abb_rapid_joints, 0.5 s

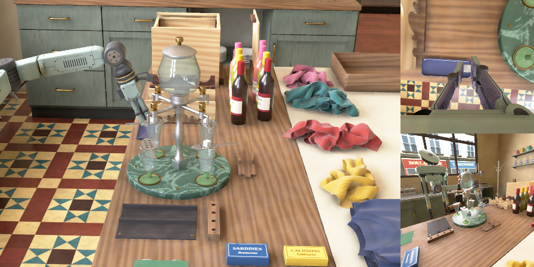R joints -101 87 80 99 92 77 -2, 637 421 79, 39 3 -92, 8 -100 0, 16. Torso joints 619. Base. Camera 832 -1401 858, 0 91 -42, 100 1 2
MoveAbsJ [-101.3,86.8,80.2,98.7,92.3,77.4,-1.6], vmax, fine, tool0;
g_MoveTo 15.6;
Set_torso [619.5];
Set_base [0.0,0.0,0.0];

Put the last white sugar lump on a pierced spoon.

MoveAbsJ [-101.0,97.0,73.2,113.1,88.5,85.0,-34.2], vmax, fine, tool0;
g_MoveTo 13.8;
Set_torso [620.6];
Set_base [0.0,-0.1,0.0];
